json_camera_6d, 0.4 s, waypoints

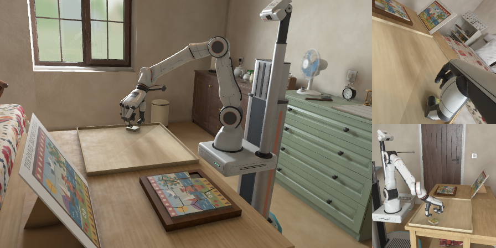R -269 13 1549, -8 96 26, -46 20 -87, 29, tips 23 31 155, 23 101 157, 9 62 106, -14 57 94, -30 56 84. Base. Camera 529, 7 -95 -30
{"arm": {"position": [-0.269, 0.013, 1.549], "rotation": [0.884, 0.193, -0.426, -0.460, 0.196, -0.866], "gripper": 0.029, "thumb": [0.023, 0.031, 0.155], "index": [0.023, 0.101, 0.157], "middle": [0.009, 0.062, 0.106], "ring": [-0.014, 0.057, 0.094], "little": [-0.030, 0.056, 0.084]}, "base": [0.000, 0.000, 0.000]}

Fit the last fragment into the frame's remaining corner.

{"arm": {"position": [-0.282, 0.011, 1.591], "rotation": [0.944, 0.155, -0.291, -0.321, 0.231, -0.919], "gripper": 0.029, "thumb": [0.023, 0.031, 0.155], "index": [0.023, 0.101, 0.157], "middle": [0.009, 0.062, 0.106], "ring": [-0.014, 0.057, 0.094], "little": [-0.030, 0.056, 0.084]}, "base": [0.000, 0.000, 0.000]}
